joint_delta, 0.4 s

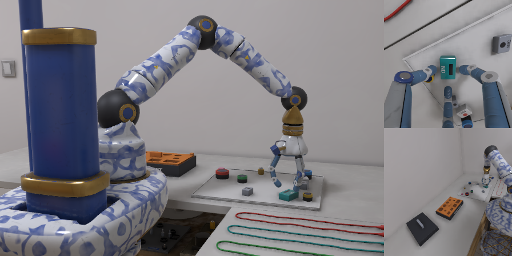R joints 32 47 -33 94 32 49 -114, 345 -412 53, 0 1 -100, 82 57 1, 51, tips 0 -34 147, 29 17 147, -29 17 147. Torso joints 527. Base. Camera -862 -522 401, 93 32 -15, 33 -94 -1

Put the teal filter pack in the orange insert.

R511523518500510475489500t500500500i500500500m500500500 B500500500
